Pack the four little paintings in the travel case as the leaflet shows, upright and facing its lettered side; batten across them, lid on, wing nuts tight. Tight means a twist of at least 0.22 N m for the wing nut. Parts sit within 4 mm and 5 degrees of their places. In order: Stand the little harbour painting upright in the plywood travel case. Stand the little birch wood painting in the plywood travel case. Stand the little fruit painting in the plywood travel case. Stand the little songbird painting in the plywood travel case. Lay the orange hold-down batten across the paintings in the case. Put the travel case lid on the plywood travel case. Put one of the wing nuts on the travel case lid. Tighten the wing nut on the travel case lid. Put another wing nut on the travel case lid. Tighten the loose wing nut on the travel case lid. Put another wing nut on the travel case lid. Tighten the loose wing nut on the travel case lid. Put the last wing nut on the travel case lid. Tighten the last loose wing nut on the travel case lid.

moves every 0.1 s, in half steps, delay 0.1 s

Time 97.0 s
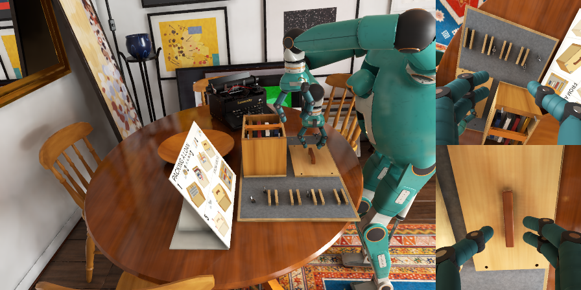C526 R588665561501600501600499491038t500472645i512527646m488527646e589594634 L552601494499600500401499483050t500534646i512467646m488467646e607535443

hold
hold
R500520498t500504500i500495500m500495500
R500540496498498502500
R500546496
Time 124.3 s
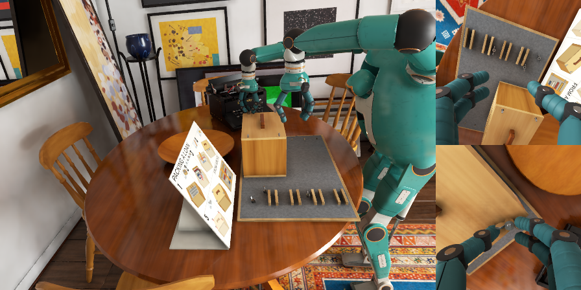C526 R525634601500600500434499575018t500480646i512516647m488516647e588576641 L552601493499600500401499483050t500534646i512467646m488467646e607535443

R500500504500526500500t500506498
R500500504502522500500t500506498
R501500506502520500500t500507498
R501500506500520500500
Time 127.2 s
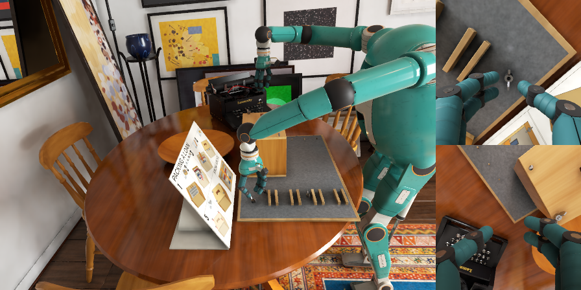C526 R545613619500600501446501416040t500471645i512528646m488528647e602565667 L516670493504600502415504447024t500521645i512480646m488480647e579579473

R533478531502422500500
R540474536502420500500
R544470540500422498500
R542472540500422498500
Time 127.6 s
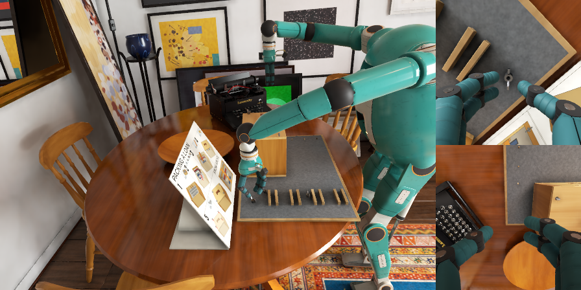C526 R552608626499600501501501400040t500471645i512528646m488528647e608564674 L516670493504600502415504447024t500521645i512480646m488480647e579580474

R538476537502422498500
R531482529502422498500e532486523
R526486524500422498500
R522490520500422498500
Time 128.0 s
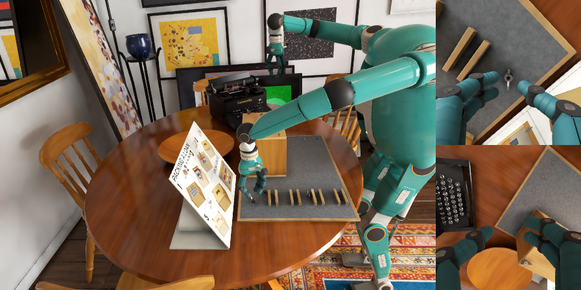C526 R560603634500600501556501417040t500471645i512528646m488528647e616561681 L516670493504600502415504447024t500521645i512480646m488480647e579580474

R518496516502426500500
R511502511500442500500
R507504507500460498500
R502504502500478498500
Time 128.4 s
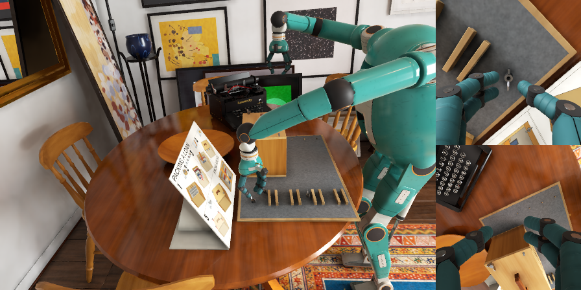C526 R564602638500600501590501456040t500471645i512528646m488528647e621561684 L516670493504600502415504447024t500521645i512480646m488480647e579580474

hold
hold
hold
L500518502t500498500i500501500m500502500
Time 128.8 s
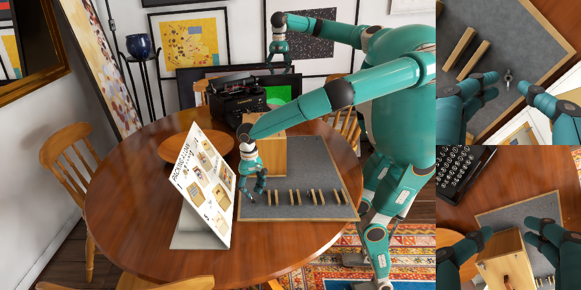C526 R565602638500600501594500465040t500471645i512528646m488528647e621561684 L516670493504600502415504447024t500521645i512480646m488480647e579580474

L498536504t500491497i500506498m500508498
L500540504500498500500t500497499i500502499m500503499
L500532502t500490496i500508497m500509497
L500518500t500500501i500500501m500501500
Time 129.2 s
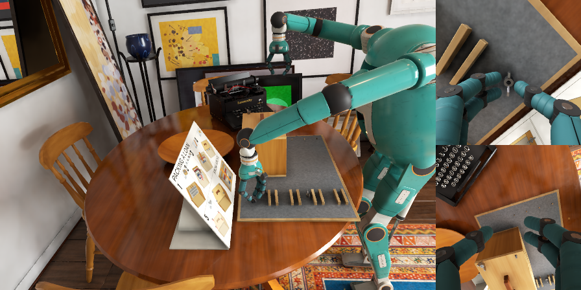C526 R565603638500600501594500465040t500471645i512528646m488528647e621561684 L516676494504600502416504447014t500515644i512484645m488485646e579584476

Lt500494498i500504499m500505498
Lt500507503i500496502m500495502
hold
hold
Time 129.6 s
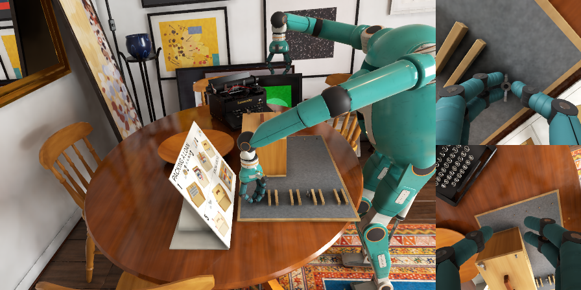C526 R565602638500600501594500465040t500471645i512528646m488528647e621561684 L516678494504600502416504446009t500513643i512486645m488487645e579586477

hold
L498502498502502500500
L498504498
L500504500500500500500
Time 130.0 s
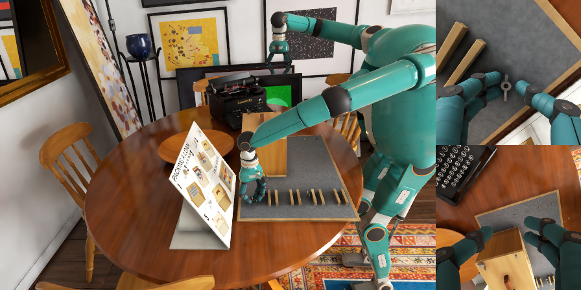C526 R565602638500600501594500465040t500471645i512528646m488528647e621561684 L516678494504600502415504447018t500518645i512483646m488483647e579586477

Lt500502501
hold
Lt500499501i500502500m500503500
Lt500497501i500504500m500505500
L502502502t500496500
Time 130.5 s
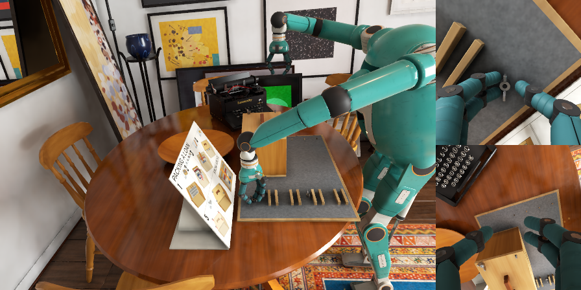C526 R565602638500600501594500465040t500471645i512528646m488528647e621561684 L516678494503600502415504447017t500517645i512483646m488483647e579586477

L502502502t500495500i500504500m500505500
Lt500495500i500504500m500505500
Lt500495500i500504500m500505500
Lt500495500i500504500m500505500
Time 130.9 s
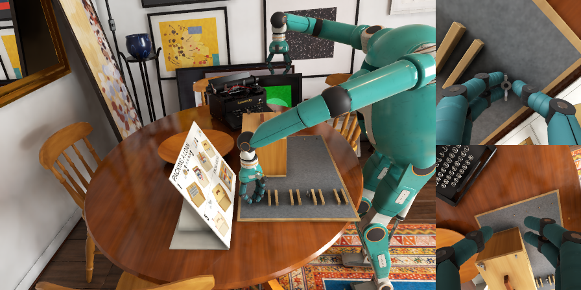C526 R565602638500600501594500465040t500471645i512528646m488528647e621561684 L515678494503600502415504447008t500513645i512487646m488489647e579586477

Lt500499500i500501500m500501500
Lt500496498i500503499m500503498
Lt500493497i500505498m500506497
Lt500491496i500506497m500507497
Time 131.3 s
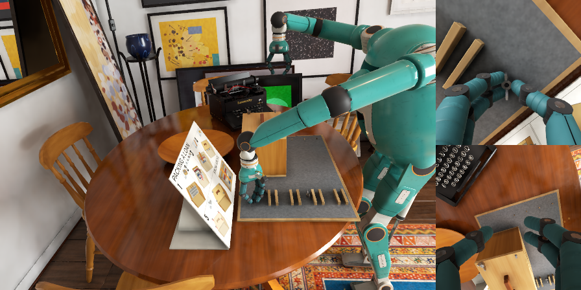C526 R565602638500600501594500465040t500471645i512528646m488528647e621561684 L515678494503600502415504447006t500512646i512488647m488490647e579586477

Li500506497
Lt500491496i500507497
hold
hold
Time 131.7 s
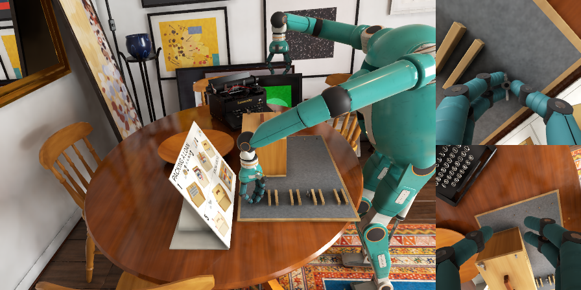C526 R565602638500600501594500465040t500471645i512528646m488528647e621561684 L516678494503600502415504447004t500511645i512489646m488491647e579586477

L500466500
L500430500
L498396500500498502500
L501386508500496500500t500494498i500505499m500504499
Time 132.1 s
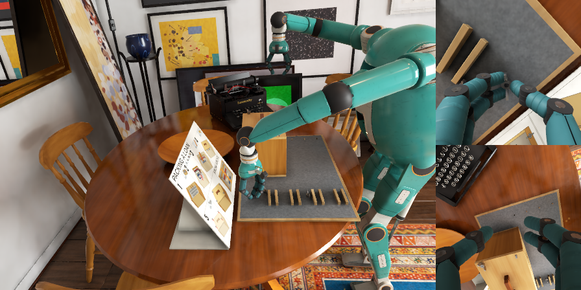C526 R564602638500600501594500465040t500471645i512528646m488528647e621561684 L515671494503600502415504447004t500511645i512489646m488491647e579580474

L499384528i500505498m500505498
L501394554502496498500t500493497i500506498m500506498
L501406578m500505498
L499418595t500494497i500505498
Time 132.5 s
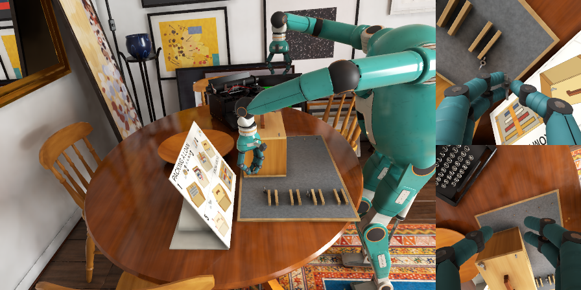C526 R565602638500600501594500465040t500471645i512528646m488528647e621561684 L516647500503600503417504445004t500511645i512489646m488491647e579565471

L500430602500498500500t500494498
L500436606500496500500
L500440604
L501448598500498498500
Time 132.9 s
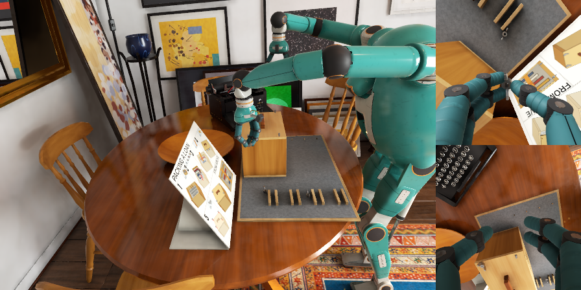C526 R565602638500600501594500465040t500471645i512528646m488528647e621561684 L516631521503600503418504443004t500511646i512489646m488491647e577557482

L501466578500498500500
L499486554500498500500
L498496526
hold
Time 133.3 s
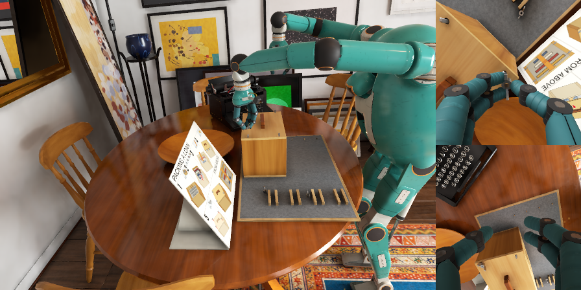C526 R565602638500600501594500465040t500471645i512528646m488528647e621561684 L516623538503600503419504442004t500511646i512489646m488491647e575555495

L500500500
hold
hold
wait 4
L500502500
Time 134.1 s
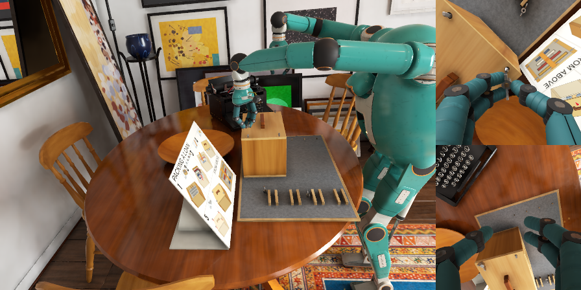C526 R565602638500600501594500465040t500471645i512528646m488528647e621561684 L516623539503600503419504442004t500511646i512489646m488491647e575555496

hold
hold
hold
L506514497496500504500
L510528497495500507500
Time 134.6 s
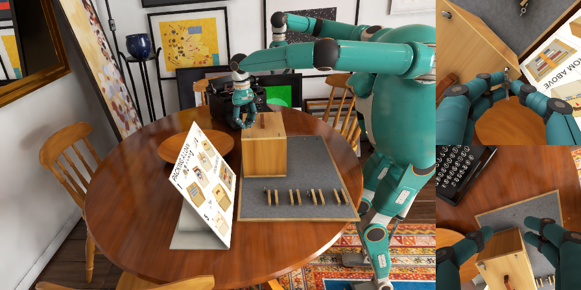C526 R565602638500600501594500465040t500471645i512528646m488528647e621561684 L516623539503600503419504442004t500511646i512489646m488491647e575555496

L508528497
L504520498
L500516498
L500514500
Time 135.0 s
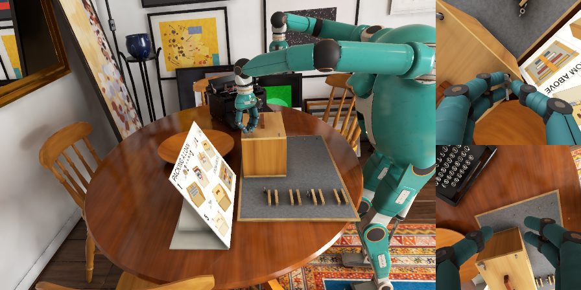C526 R565602638500600501594500465040t500471645i512528646m488528647e621561684 L517628539501600500419501442004t500511646i512489646m488491647e575556494

L500512500498500500500
L500512500
hold
hold
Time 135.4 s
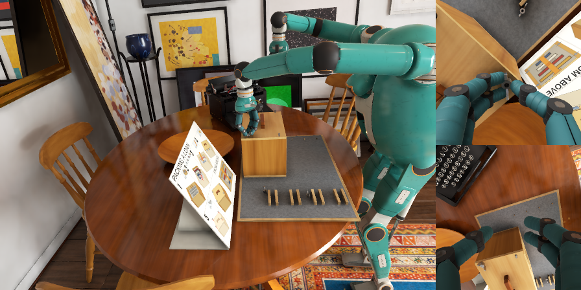C526 R565602638500600501594500465040t500471645i512528646m488528647e621561684 L517631539500600499419500442004t500511646i512489646m488491647e575557495

L500500500
hold
Lt500495498i500504499m500503499
Lt500498500i500501500m500501500
Lt500501500i500499500m500499500
Lt500502500i500498500m500498500
Lt500503500i500497500m500497500
Lt500504500i500496500m500496500
Lt500511500i500488500m500487500
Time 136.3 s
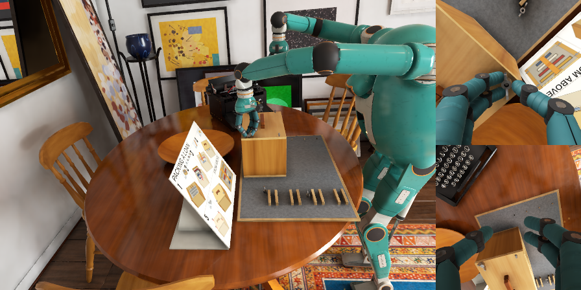C526 R565602638500600501594500465040t500471645i512528646m488528647e621561684 L517632539500600499419500442009t500513646i512486647m488489647e575558495

Lt500511500i500491500
hold
hold
Lt500501499
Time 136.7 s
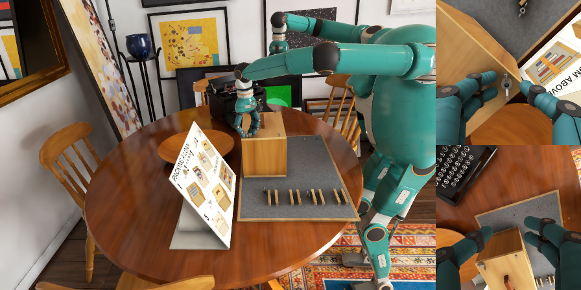C526 R565602638500600501594500465040t500471645i512528646m488528647e621561684 L517632539500600499419500442030t500524646i512477647m488478647e575558495

hold
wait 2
L503498510504500498500
L506496520507500493500
L504496524
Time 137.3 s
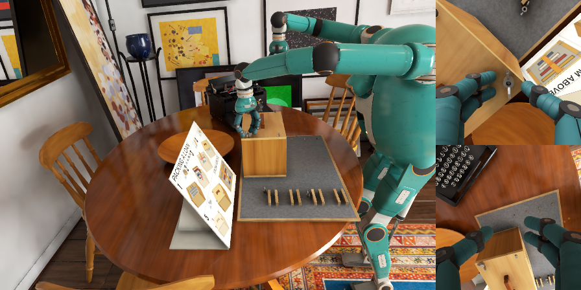C526 R565602638500600501594500465040t500471645i512528646m488528647e621561684 L517631540502600501419502442032t500525645i512476647m488476647e575558495

L504498524
L517498527502504500500e501488510
L531500529502508500500
L540500518500510500500
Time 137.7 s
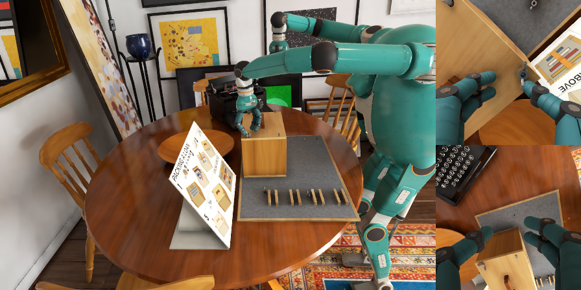C526 R564602638500600501594500465040t500471645i512528646m488528647e621561684 L520631545503600503418505443034t500528646i512476647m488476647e575558498

L544500502500512500500t500496500
L538500478500510500500
L525500464500510500500t500495500
L504500455500510498500t500496499
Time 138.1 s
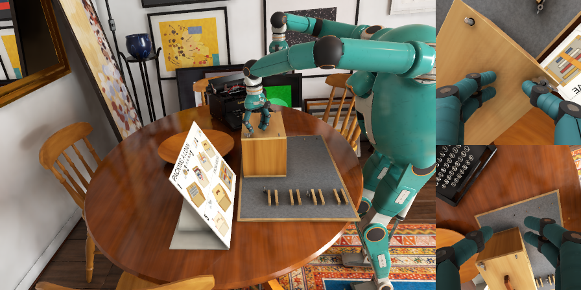C526 R565602638500600501594500465040t500471645i512528646m488528647e621561684 L528631544503600503413504450032t500526646i512476647m488476647e576553492

L486502457500510498500
L469502469500510500500
L460502484500510500500t500503501
L460502506500508500500
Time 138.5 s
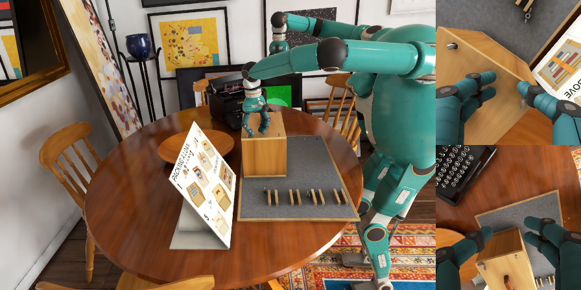C526 R565602638500600501594500465040t500471645i512528646m488528647e621561684 L524631537504600503410504457026t500520644i512476647m488476647e577554487

L468502523500510500500t500506502
L483500538500510502500t500506501
L502500544500510502500t500506501
L522498538500512500500
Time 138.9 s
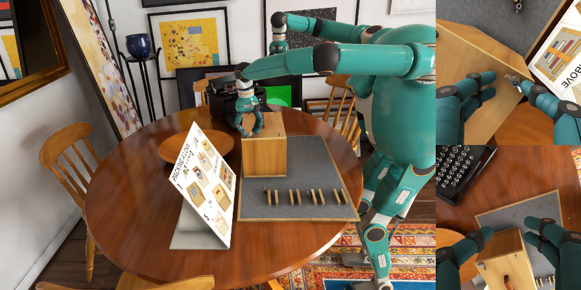C526 R565602638500600501594500465040t500471645i512528646m488528647e621561684 L519631541504600502407504463033t500526646i512476647m488476647e575558494

L537500527500512500500
L543500506502510500500
L541500486502510500500t500496499
L527500467500510500500t500494499
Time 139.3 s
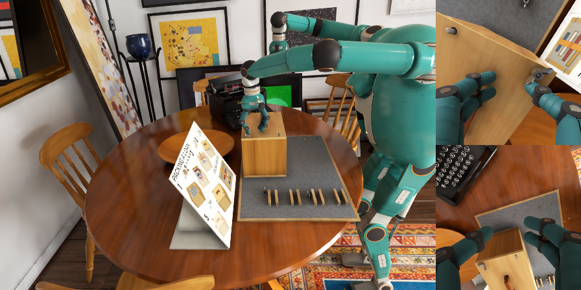C526 R565602638500600501594500465040t500471645i512528646m488528647e621561684 L526631545504600502404504471037t500531647i512476647m488476647e575555494

L512500457500510500500t500494499
L492500455500510498500t500494499
L474502460500510498500
L462502479498510500500
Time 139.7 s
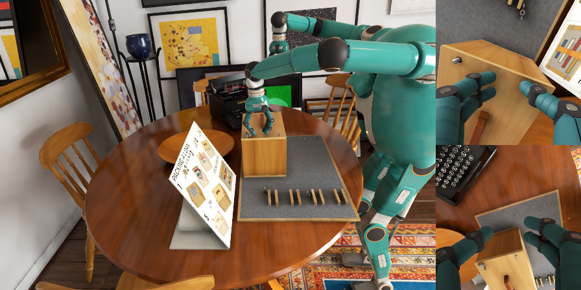C526 R565602638500600501594500465040t500471645i512528646m488528647e621561684 L528631537504600502402505479029t500522645i512476647m488476647e577554485

L460502498498510500500t500502500
L466502519500510500500t500504501
L477502532500510500500t500506501
L496500541500510502500t500507502
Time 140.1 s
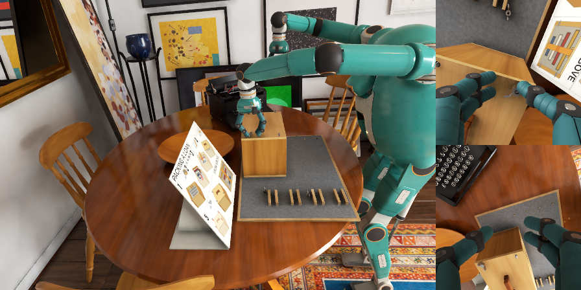C526 R565602638500600501594500465040t500471645i512528646m488528647e621561684 L520631537505600501401505486027t500520644i512476647m488476647e576557490

L514500543500510502500t500506501
L531498531500510500500t500503501
L541500514502512500500
L541500490502512500500t500498500
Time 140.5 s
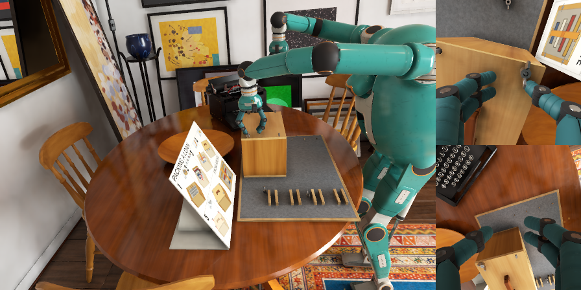C526 R564602638500600501594500465040t500471645i512528646m488528647e621561684 L524631544504600501400504493037t500530646i512476647m488476647e575557494

L533500471500510500500t500496499
L516500460500510500500t500494499
L500500456500510498500t500493499
L478502460500510498500t500495499
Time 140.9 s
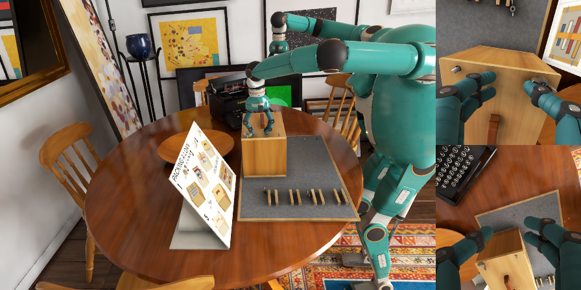C526 R565602638500600501594500465040t500471645i512528646m488528647e621561684 L529631538504600501400504502033t500527646i512476647m488476647e577554486

L463502471500508500500t500497499
L459502492500508500500
L461502510498510500500t500502501
L473502529498510500500t500505501
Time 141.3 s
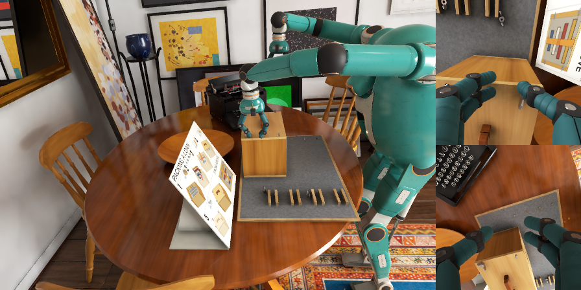C526 R565602638500600501594500465040t500471645i512528646m488528647e621561684 L522631534504600501401504509026t500519644i512476647m488476647e576557486

L488502539500510500500t500507502
L508500541502510502500t500507502
L525500536502512502500t500506502
L538498519500512500500
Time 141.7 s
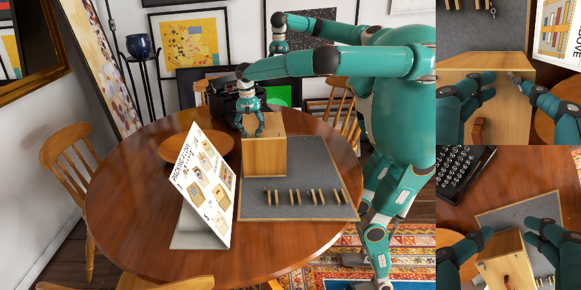C526 R564602638500600501594500465040t500471645i512528646m488528647e621561684 L521632541504600500401504516034t500527646i512476647m488476647e575559493

L544500500500510500500t500499500e505476471
L536500479500510500500t500497499
L523500462500510498500t500495499
L502500456500510498500t500494498
